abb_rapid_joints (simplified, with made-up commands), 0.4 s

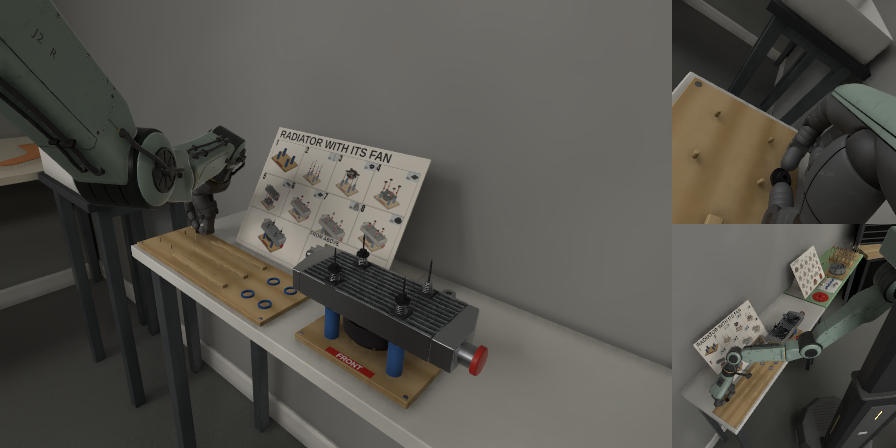R joints -88 36 52 28 -63 -52, 8 686 15, 0 0 -100, -68 74 0, 6, tips 22 37 129, 24 71 130, 8 53 81, -13 49 72. Torso joints 735. Base. Camera 384 -228 445, -5 92 -39, 100 7 4
MoveAbsJ [-87.7,35.9,52.4,28.3,-63.2,-52.3], v10, fine, tool0;
g_MoveTo 6.3;
Set_thumb [22.2,36.8,128.8];
Set_index [24.1,71.2,130.5];
Set_middle [8.4,53.1,81.5];
Set_ring [-13.4,49.4,72.3];
Set_torso [735.0];
Set_base [0.0,0.0,0.0];

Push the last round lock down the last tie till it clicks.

MoveAbsJ [-83.2,28.9,69.6,27.0,-73.1,-48.7], v200, fine, tool0;
g_MoveTo 3.2;
Set_thumb [22.5,39.3,127.8];
Set_index [24.5,68.7,129.1];
Set_middle [8.4,53.2,81.5];
Set_ring [-13.4,49.0,72.3];
Set_base [-0.2,-0.1,0.0];
